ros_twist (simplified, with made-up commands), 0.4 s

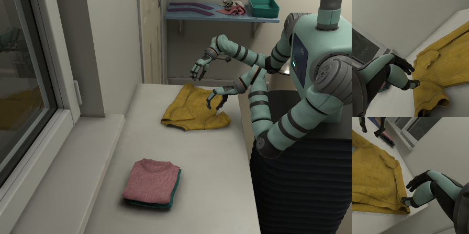R 453 -276 868, 26 26 -93, 65 67 37, 26, tips 13 20 104, 18 59 105, 4 58 105. L 380 -32 871, 33 9 -94, -90 -25 -35, 25, tips 12 -21 105, 18 -58 106, 4 -58 105. Base. Camera 451 1002 1542, 7 -81 -58, -100 -9 1

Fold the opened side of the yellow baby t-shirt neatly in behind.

right_twist: {linear: {x: -0.065, y: 0.018, z: -0.002}, angular: {x: -0.17, y: 0.23, z: -0.61}}
right_gripper: {position: 0.028}
right_thumb: {thumb_x: 0.000, thumb_y: -0.002, thumb_z: 0.000}
right_index: {index_x: 0.000, index_y: 0.003, index_z: 0.000}
right_middle: {middle_x: 0.000, middle_y: 0.002, middle_z: 0.000}
left_twist: {linear: {x: -0.044, y: 0.009, z: 0.005}, angular: {x: -0.06, y: 0.27, z: -0.04}}
left_gripper: {position: 0.028}
left_thumb: {thumb_x: 0.000, thumb_y: 0.000, thumb_z: 0.000}
left_index: {index_x: 0.000, index_y: -0.002, index_z: 0.000}
left_middle: {middle_x: 0.000, middle_y: -0.002, middle_z: 0.000}
cmd_vel: {linear: {x: 0.000, y: 0.000}, angular: {z: 0.000}}
